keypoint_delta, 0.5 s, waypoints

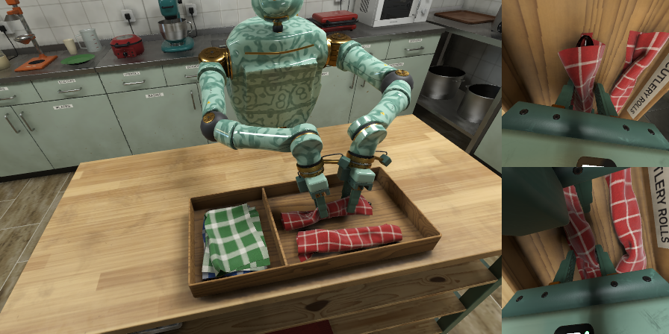R 165 573 501, 25 94 -24, 5 -26 -96, 38. L 242 572 512, -14 95 -29, 5 -28 -96, 38. Base. Camera 606, -4 63 77, 100 6 0

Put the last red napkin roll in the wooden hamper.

R500487502498502511499502500 L502492500499500498497501511 B500500500
